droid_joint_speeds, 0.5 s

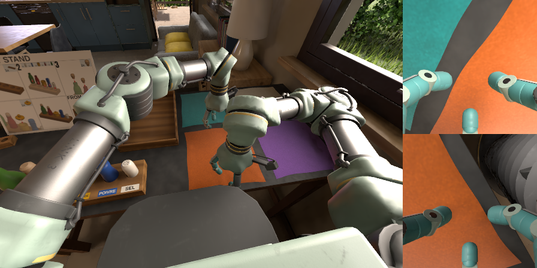R joints 81 35 -75 145 -131 127 127, 297 -138 48, 0 0 -100, -46 89 0, 43, tips 0 -30 146, 26 15 146, -26 15 146. L joints 99 -16 -104 50 -103 100 -89, 532 -150 48, 0 0 -100, -54 -84 0, 44, tips 0 30 147, 26 -15 147, -26 -15 147. Torso joints 243. Base. Head -10 48. Camera 103 -16 477, 65 -11 -75, -17 -98 0

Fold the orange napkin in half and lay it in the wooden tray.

[-0.09, 0.02, -0.10, 0.00, -0.14, -0.06, 0.00, 0.69, 0.000, 0.000, 0.000, 0.000, 0.000, 0.000, 0.000, 0.000, 0.000, -0.08, 0.00, -0.02, 0.02, -0.03, -0.08, 0.05, 0.69, 0.000, 0.000, 0.000, 0.000, 0.000, 0.000, 0.000, 0.000, 0.000, 0.000, 0.000, 0.000, 0.000, 0.00, 0.00]
